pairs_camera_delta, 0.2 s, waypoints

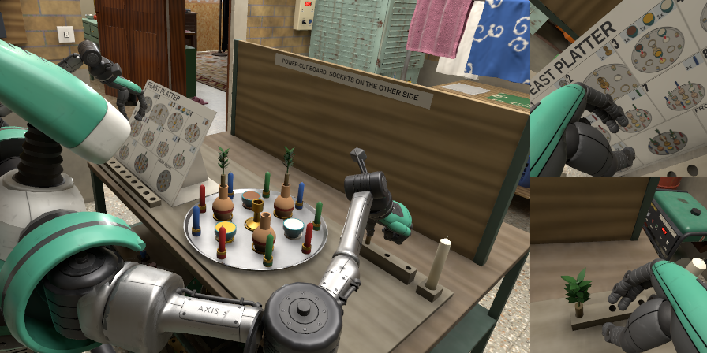R 263 128 906, -13 62 78, 99 1 16, 23, tips 15 28 125, 24 66 125, 6 66 126, -9 40 66, -22 39 60. L -410 -183 1214, -8 89 44, -67 28 -69, 25, tips 15 -27 124, 23 -67 126, 7 -67 125, -10 -40 66, -22 -39 60. Base. Camera 620, 7 -89 -45

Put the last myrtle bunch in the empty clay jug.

R: position x=+12 y=+16 z=+17 rotation rx=+0.0 ry=+1.3 rz=+0.1 grip=+1 thumb thumb_x=+0 thumb_y=-1 thumb_z=+0 index index_x=+0 index_y=+0 index_z=+1 middle middle_x=+0 middle_y=+0 middle_z=+0 ring ring_x=+0 ring_y=+0 ring_z=+0 little little_x=+0 little_y=+0 little_z=-1 | L: position x=+0 y=+0 z=+0 grip=+1 thumb thumb_x=+0 thumb_y=+0 thumb_z=+0 index index_x=+0 index_y=+0 index_z=+0 middle middle_x=+0 middle_y=+0 middle_z=+0 ring ring_x=+0 ring_y=+0 ring_z=+0 little little_x=+0 little_y=+0 little_z=+0 | base forward=+0 left=+0 turn_left=+0.0
